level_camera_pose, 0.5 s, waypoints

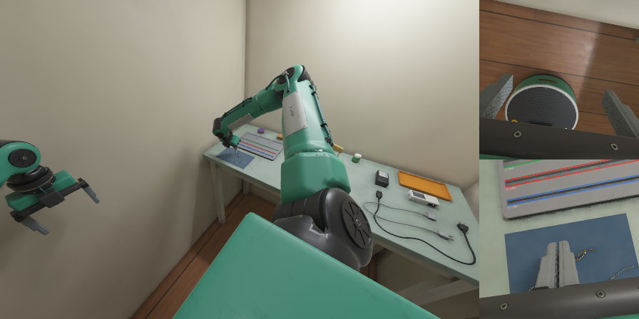R -23 524 770, 31 83 46, 83 0 -56, 2. L -489 415 265, 0 100 0, 56 0 83, 110. Camera 1385, 0 63 78, 100 0 0
R494631442531583546583500444002 L378604316500600500556500583110

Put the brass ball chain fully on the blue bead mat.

R488640447528586542583500445005
